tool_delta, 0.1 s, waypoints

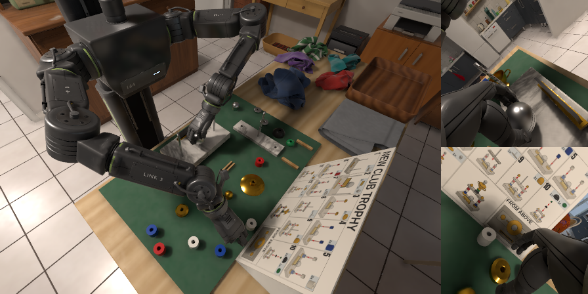R 50 605 163, 0 100 0, 75 0 -67, 60, tips 12 3 104, 20 76 106, 6 75 105, -8 33 55, -18 33 50. L -63 576 488, 0 100 0, 66 0 75, 43, tips 14 -11 105, 21 -66 105, 6 -66 105, -8 -36 47, -19 -35 43. Base. Camera 657, 2 79 61, 100 -3 0

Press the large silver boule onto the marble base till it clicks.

R500500500500500500501t500499500i500500500m500500500r499500500l500500500 L500500508501499500486t505452478i496526492m499525490r500501501l500501501 B500500500
